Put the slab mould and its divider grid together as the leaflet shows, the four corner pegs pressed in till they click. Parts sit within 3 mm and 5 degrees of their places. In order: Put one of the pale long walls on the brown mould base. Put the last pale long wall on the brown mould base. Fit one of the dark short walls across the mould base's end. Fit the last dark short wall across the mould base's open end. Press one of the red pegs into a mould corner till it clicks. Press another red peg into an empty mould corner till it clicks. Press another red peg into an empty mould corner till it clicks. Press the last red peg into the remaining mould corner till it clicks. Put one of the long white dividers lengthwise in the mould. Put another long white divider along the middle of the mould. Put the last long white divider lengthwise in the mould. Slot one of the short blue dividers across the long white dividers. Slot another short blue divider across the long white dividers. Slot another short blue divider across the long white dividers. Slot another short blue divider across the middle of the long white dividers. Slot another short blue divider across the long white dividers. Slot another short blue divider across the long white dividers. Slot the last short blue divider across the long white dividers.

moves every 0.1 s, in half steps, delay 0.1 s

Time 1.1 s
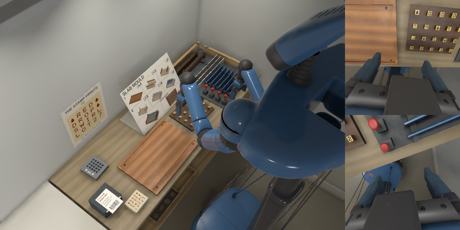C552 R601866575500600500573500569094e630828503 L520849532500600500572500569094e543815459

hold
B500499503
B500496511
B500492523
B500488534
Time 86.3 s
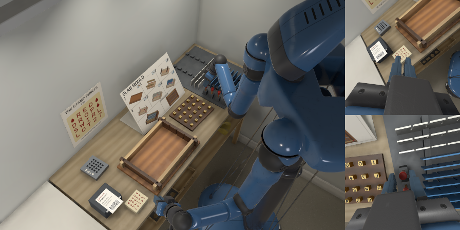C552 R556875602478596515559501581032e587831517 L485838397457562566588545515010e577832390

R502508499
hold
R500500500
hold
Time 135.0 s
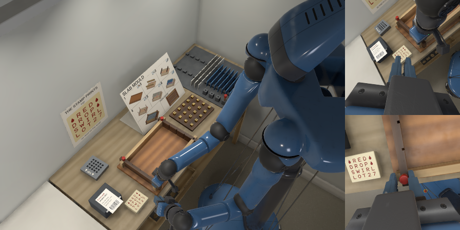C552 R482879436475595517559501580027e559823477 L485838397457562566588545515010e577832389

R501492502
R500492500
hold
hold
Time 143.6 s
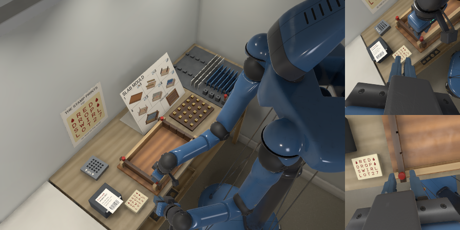C552 R483865441475596516559502581032e561825480 L485838397457562566588545515010e577832390

R505496606
R506500610500500497500
R505500609500500497500
R505500606500500497500
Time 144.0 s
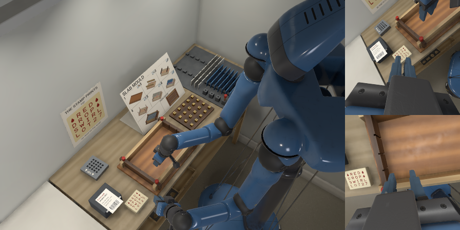C552 R484864464477596515559502581032e568829491 L485838398457562566588545515010e577832390

R507500607500500497500
R507498607
R511498607
R515498606500500497500
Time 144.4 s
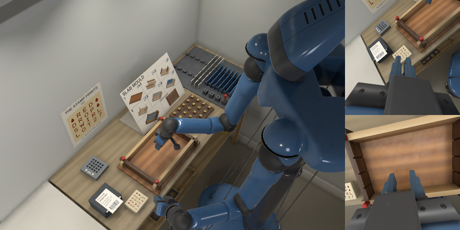C552 R486863488478597514559501581032e574831499 L485838397457562566588545515010e577832390

R521498606
R525498605499502498500
R533500602
R539498600500500497500
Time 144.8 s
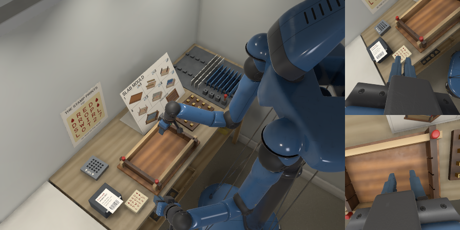C552 R492863512480597513559502580032e580832503 L485838398457562566588545515010e577832390

R546498596
R554498593500500497500
R558498589
R565500584500502497500
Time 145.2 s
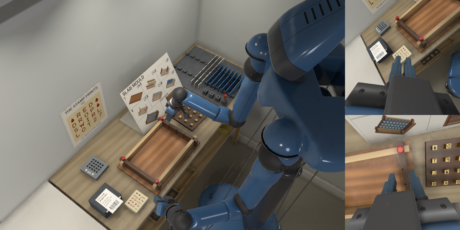C552 R501863530481597512559502581032e585832504 L485838397457562566588545515010e577832390

R571498579499502496500
R578498576
R582498570500500497500
R587500564
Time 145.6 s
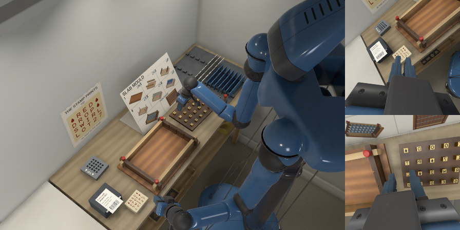C552 R517862548483598511559502580032e591832502 L485838397457562566588545515010e577832390

R592500560500500497500
R593498556499500496500
R596498549
R597500545
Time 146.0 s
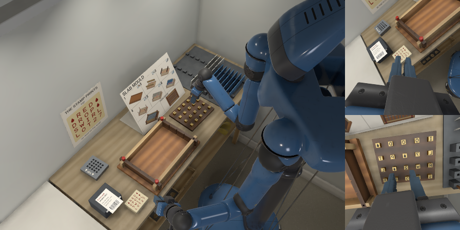C552 R540862562484598509559502581032e595832497 L485838397457562566588545515010e577832390

R599500544501500494500
R599498544
R599498544499502496500
R602500544
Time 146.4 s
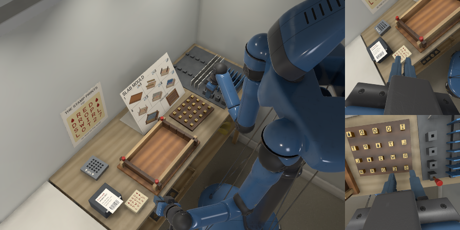C552 R559862570485598509559501581032e594832495 L485838397457562566588545515010e577832390

R593502543499500496500
R581506537
R561512528
R535518515
